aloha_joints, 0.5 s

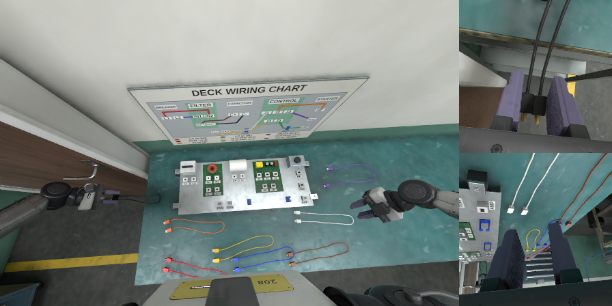R joints 11 104 -64 116 121 -48 54, 193 -484 156, -21 45 -87, -90 -43 0, 28. L joints 56 84 -105 91 142 -52 -123, 307 483 87, -1 -67 -74, -100 1 0, 26. Torso joints 524. Base. Head -4 69. Camera 216 -4 767, 36 -2 -93, -6 -100 0
[0.985, 1.474, -1.829, 1.589, 2.484, -0.905, -2.146, 0.28, 0.199, 1.823, -1.119, 2.024, 2.115, -0.834, 0.947, 0.30, 0.524, 0.000, 0.000, 0.000, -0.063, 1.201]

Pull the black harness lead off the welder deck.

[0.954, 1.353, -1.933, 1.389, 2.632, -0.890, -2.332, 0.01, 0.200, 1.826, -1.118, 2.026, 2.118, -0.835, 0.947, 0.30, 0.522, 0.000, 0.000, 0.000, -0.063, 1.201]
